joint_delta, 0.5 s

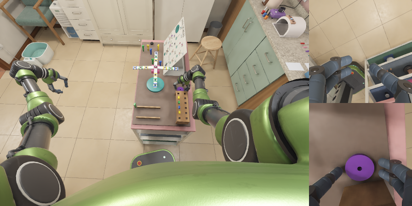R joints 21 27 49 41 -79 82, 604 -349 35, 0 0 -100, -39 -92 0, 65, tips 0 -42 146, 12 40 146, -12 41 146. L joints 29 47 45 37 -85 104, 679 479 209, -7 0 -100, 68 -73 -5, 31, tips 0 25 145, 12 -24 147, -12 -24 147. Torso joints 750. Base. Camera 96 -13 934, 43 -10 -90, -22 -98 0

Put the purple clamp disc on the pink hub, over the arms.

R498506479501510494482t500510500i500491501m500491501 Lt500499500i500501500m500501500 B500500500
